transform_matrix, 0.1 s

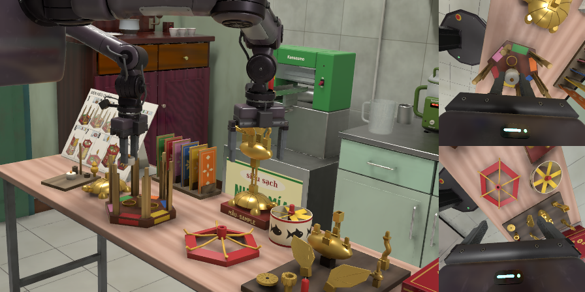R 491 -345 1028, 0 0 -100, 86 -50 0, 110. L 455 86 928, -1 1 -100, 98 20 -1, 31. Base. Camera -507 -1124 1392, 72 65 -26, 68 -73 4
right matrix: 0.504 0.864 0.000 0.491 0.864 -0.504 0.002 -0.345 0.001 -0.001 -1.000 1.028; gripper: 0.110
left matrix: -0.204 0.979 -0.008 0.455 0.979 0.204 0.006 0.086 0.008 -0.007 -1.000 0.928; gripper: 0.031
base: 0.000 0.000 0.000

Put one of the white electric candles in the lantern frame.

right matrix: 0.503 0.864 -0.001 0.491 0.864 -0.503 0.000 -0.344 -0.001 -0.001 -1.000 1.028
left matrix: -0.186 0.982 -0.003 0.455 0.982 0.186 0.001 0.084 0.002 -0.002 -1.000 0.883; gripper: 0.025
